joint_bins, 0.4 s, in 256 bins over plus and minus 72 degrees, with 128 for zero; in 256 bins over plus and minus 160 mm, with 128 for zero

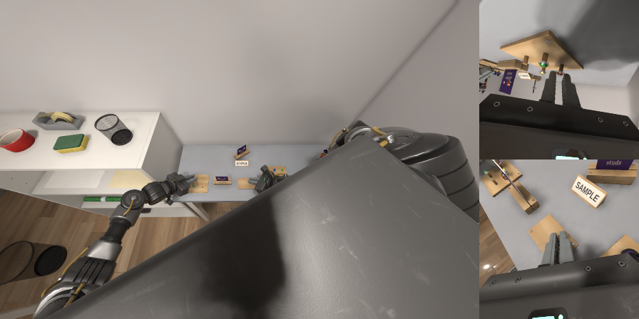R joints 30 51 -116 106 44 -28 -131, 353 -243 24, 65 37 -66, 50 -87 0, 5. L joints 25 16 -47 70 -41 -11 18, 509 7 35, 25 -74 -62, 95 32 0, 12. Torso joints 910. Base. Head -30 60. Camera 108 -34 789, 43 -25 -87, -50 -87 0

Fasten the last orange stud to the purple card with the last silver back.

128 129 128 131 128 127 127 1 129 130 128 134 125 125 130 0 128 128 128 128 128 128
